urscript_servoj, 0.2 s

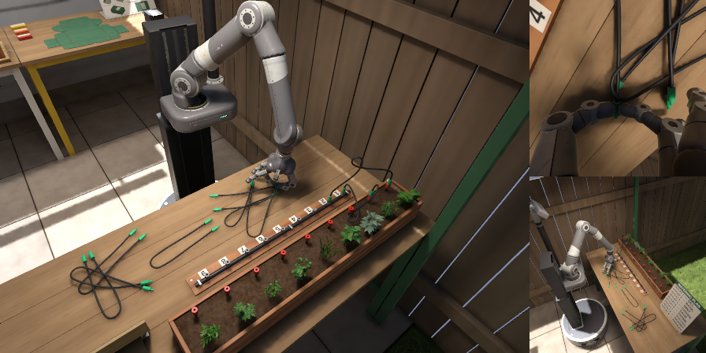R joints -44 40 -23 117 15 38 134, 474 176 856, -7 -6 -100, -77 -63 9, 5, tips 0 -17 159, 30 115 164, 0 12 161, -30 112 167. Torso joints 799. Base. Camera 1258 -405 1873, -59 39 -70, 52 85 4
servoj([-0.7657, 0.6968, -0.4055, 2.0390, 0.2625, 0.6710, 2.3358])
rq_move(247)
set_thumb([0.000, -0.017, 0.159])
set_index([0.030, 0.115, 0.164])
set_middle([0.000, 0.012, 0.161])
set_ring([-0.030, 0.112, 0.167])
set_torso([0.799])
set_base([0.000, 0.000, 0.0000])

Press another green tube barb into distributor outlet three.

rq_move(255)
set_thumb([0.000, -0.008, 0.154])
set_index([0.030, 0.109, 0.168])
set_middle([0.000, -0.003, 0.152])
set_ring([-0.030, 0.109, 0.169])
set_base([0.000, 0.000, 0.0003])
